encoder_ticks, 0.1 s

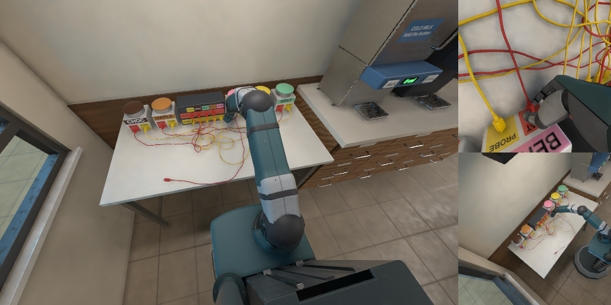R joints 0 55 75 21 -119, 772 -38 33, 64 -53 -56, -4 70 -71, 7, tips 18 32 123, 16 63 126, 6 45 63. Torso joints 612. Base. Head -12 55. Camera 11 158 733, 56 -12 -82, -21 -98 0
2049,2679,2899,2282,699,7,18,32,123,16,63,126,6,45,63,612,0,0,2048,1911,2673

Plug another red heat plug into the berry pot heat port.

2048,2678,2899,2281,699,13,15,28,124,16,67,125,6,44,67,612,0,0,2048,1912,2672
